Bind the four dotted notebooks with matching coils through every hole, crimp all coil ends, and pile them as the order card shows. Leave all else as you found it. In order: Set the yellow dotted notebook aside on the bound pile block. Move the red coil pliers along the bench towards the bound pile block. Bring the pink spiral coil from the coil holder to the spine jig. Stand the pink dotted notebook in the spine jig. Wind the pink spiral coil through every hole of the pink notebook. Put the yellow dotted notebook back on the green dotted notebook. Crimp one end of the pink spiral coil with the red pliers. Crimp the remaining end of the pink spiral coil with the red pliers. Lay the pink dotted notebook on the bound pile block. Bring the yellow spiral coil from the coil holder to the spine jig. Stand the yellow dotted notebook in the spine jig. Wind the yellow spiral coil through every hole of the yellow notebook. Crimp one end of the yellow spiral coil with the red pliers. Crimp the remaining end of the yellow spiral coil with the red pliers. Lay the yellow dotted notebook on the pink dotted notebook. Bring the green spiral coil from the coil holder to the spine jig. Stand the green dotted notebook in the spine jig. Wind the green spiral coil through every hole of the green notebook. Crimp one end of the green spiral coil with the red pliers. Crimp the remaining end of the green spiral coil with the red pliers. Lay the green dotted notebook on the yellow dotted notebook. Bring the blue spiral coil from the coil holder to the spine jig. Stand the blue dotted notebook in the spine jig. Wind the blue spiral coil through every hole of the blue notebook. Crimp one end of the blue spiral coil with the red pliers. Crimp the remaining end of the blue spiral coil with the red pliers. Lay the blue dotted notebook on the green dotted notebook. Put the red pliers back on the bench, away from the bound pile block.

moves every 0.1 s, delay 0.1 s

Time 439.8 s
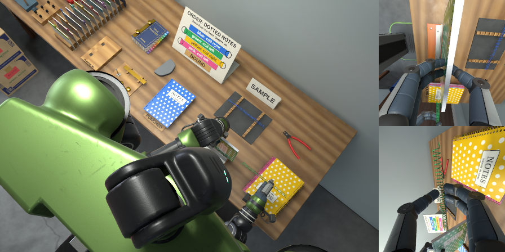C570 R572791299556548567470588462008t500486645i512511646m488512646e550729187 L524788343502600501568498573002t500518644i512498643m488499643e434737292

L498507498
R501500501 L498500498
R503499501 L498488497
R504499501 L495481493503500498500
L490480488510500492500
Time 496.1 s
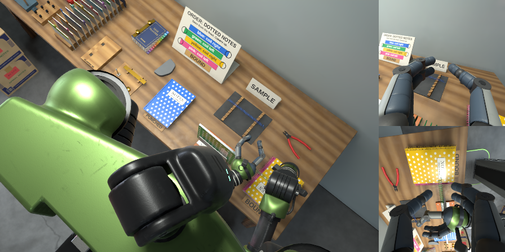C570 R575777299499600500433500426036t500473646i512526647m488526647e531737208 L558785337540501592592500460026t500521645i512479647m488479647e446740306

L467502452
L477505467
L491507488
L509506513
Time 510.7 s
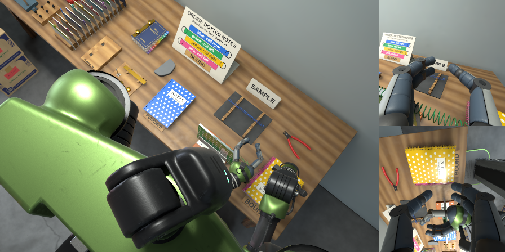C570 R575777299499600501433500426036t500473646i512526647m488526647e531737208 L559786339540500592592500460025t500521645i512479647m488479647e448740304

L477495466
L468498452
L467502452
L476502465m500501500
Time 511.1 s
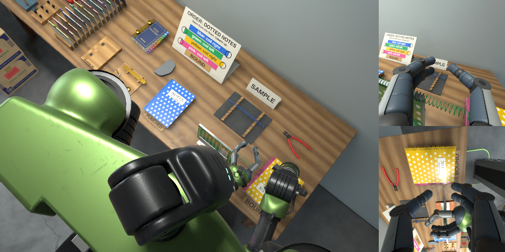C570 R575777299499600500433500426036t500473646i512526647m488526647e531737208 L552785329541500591591500459026t500521645i512479647m488478647e443740308

hold
hold
hold
hold
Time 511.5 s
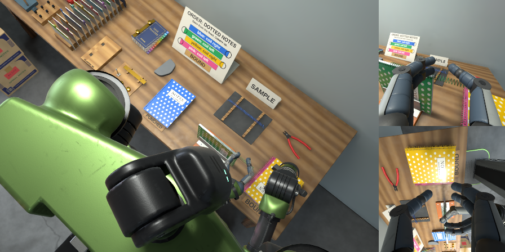C570 R575776299499600501433500426036t500473646i512526647m488526647e531737208 L548786322541500591591500459025t500521645i512479647m488479647e443740310

hold
hold
hold
hold
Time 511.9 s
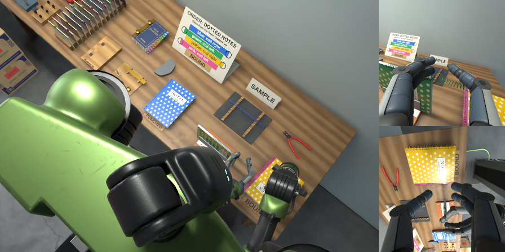C570 R575776299499600501433500426036t500473646i512526647m488526647e531737208 L548786322540500591591500460025t500521645i512479647m488479647e443740310

hold
hold
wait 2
L500503501
L503506505
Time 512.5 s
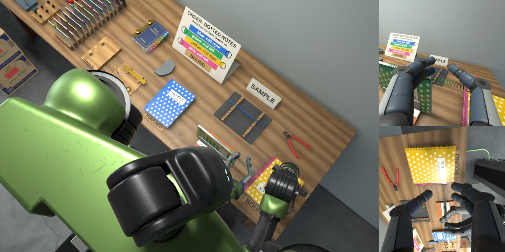C570 R575776299499600501433500426036t500473646i512526647m488526647e531737208 L548786322540500591591500460025t500521645i512479647m488479647e444740310

L513505519
L522502534
L529500545
L530499546
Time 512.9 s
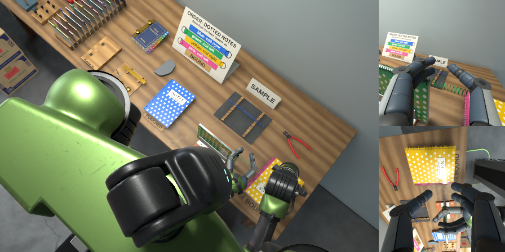C570 R575776299499600501433500426036t500473646i512526647m488526647e531737208 L554787331540500592592500460025t500521645i512479647m488479647e446740306

L522496534m500499500
L509493515
L491493488
L477495466
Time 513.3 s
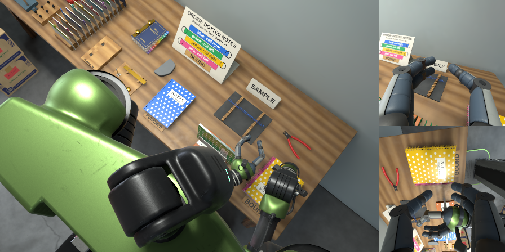C570 R575777299499600500433500426036t500473646i512526647m488526647e531737208 L559785339540501592592500460025t500521645i512479647m488479647e447740305

L468499452
L467502452
L477505467501500500500
L490508487
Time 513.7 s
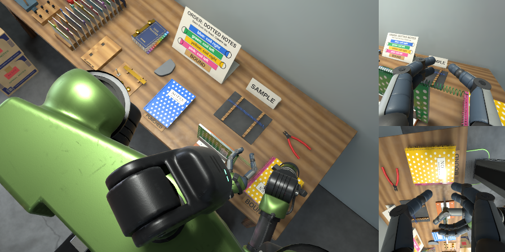C570 R575776299499600501433500426036t500473646i512526647m488526647e531737208 L549786324541500591591500459026t500521645i512479647m488478647e443740309

L508506513
L522502533
L530500545m500501500
L530499547
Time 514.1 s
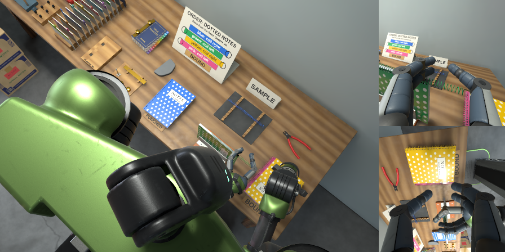C570 R575776299499600501433500426036t500473646i512526647m488526647e531737208 L554787331540500591591500460026t500521645i512479647m488478647e446740306

L521496533
L508493515
L491493487
L477495466
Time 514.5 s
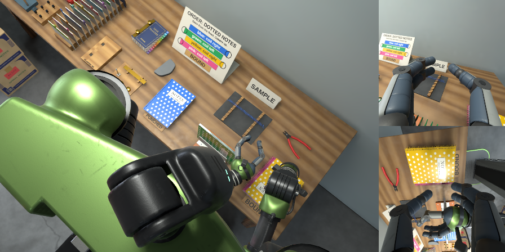C570 R575777299499600500433500426036t500473646i512526647m488526647e531737208 L559785338540500591591500460025t500521645i512479647m488479647e447740305

L469499452
L467502452
L477505467
L490508488
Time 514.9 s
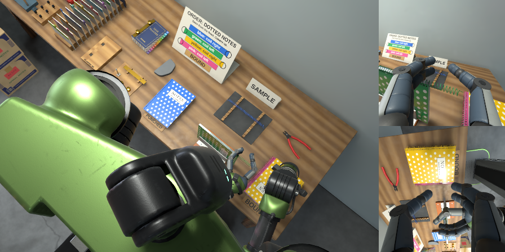C570 R575776299499600501433500426036t500473646i512526647m488526647e531737208 L549786324541500591591500459025t500521645i512479647m488479647e444740309

L509506514
L522503533
L530500545
L530499546
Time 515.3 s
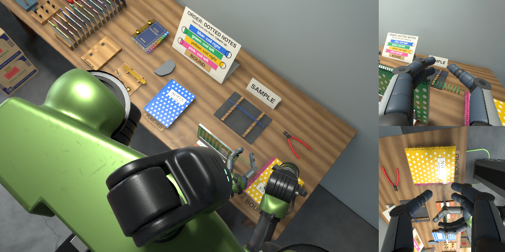C570 R575776299499600501433500426036t500473646i512526647m488526647e531737208 L554787331540499591591500460025t500521645i512479647m488479647e446740306

L521496534
L508493515
L491493488m500499500
L477495466
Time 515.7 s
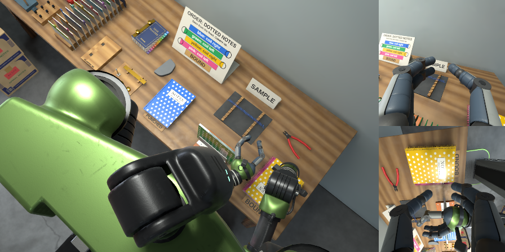C570 R575777299499600500433500426036t500473646i512526647m488526647e531737208 L559785339540500591591501460025t500521645i512479647m488479647e447740305

L469499452
L467502452
L477505467
L490508487m500501500
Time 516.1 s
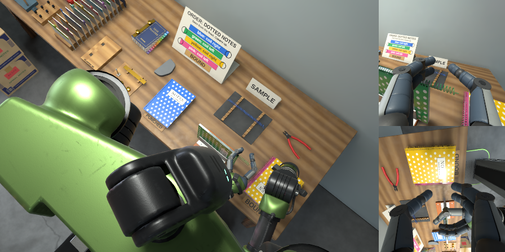C570 R575776299499600501433500426036t500473646i512526647m488526647e531737208 L549786324541500591591500459026t500521645i512479647m488478647e443740309

L509506513
L522502533
L530500545
L530499547
